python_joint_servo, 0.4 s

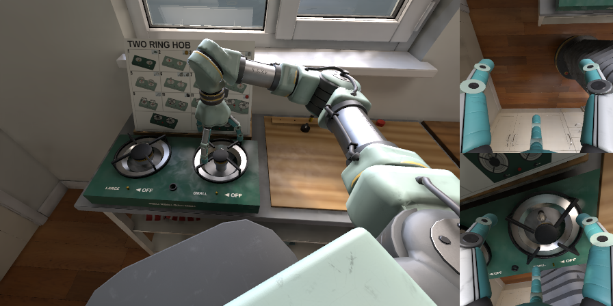R joints 81 36 -73 102 -141 127 3, 501 -175 130, 1 0 -100, -96 -27 -1, 139, tips 0 -77 147, 67 39 146, -67 39 147. L joints 125 64 -103 107 -117 129 -93, 418 370 287, 0 0 -100, 0 -100 0, 142, tips 0 82 147, 71 -41 147, -71 -41 147. Torso joints 310. Base. Head -25 49. Camera 96 -33 562, 59 -28 -75, -43 -90 0
right.servo_j([1.406, 0.632, -1.279, 1.781, -2.462, 2.222, 0.051])
right.gripper.move(0.139)
right.move_thumb(0.000, -0.077, 0.147)
right.move_index(0.067, 0.039, 0.146)
right.move_middle(-0.067, 0.039, 0.147)
left.servo_j([2.174, 1.116, -1.805, 1.861, -2.037, 2.246, -1.624])
left.gripper.move(0.142)
left.move_thumb(0.000, 0.082, 0.147)
left.move_index(0.071, -0.041, 0.147)
left.move_middle(-0.071, -0.041, 0.147)
torso.move(0.310)
base.move(0.000, 0.000, 0.000)
head.move(-0.443, 0.849)

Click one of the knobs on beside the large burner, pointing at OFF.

right.servo_j([1.427, 0.633, -1.280, 1.780, -2.451, 2.237, 0.045])
right.gripper.move(0.138)
right.move_index(0.067, 0.039, 0.147)
right.move_middle(-0.067, 0.038, 0.147)
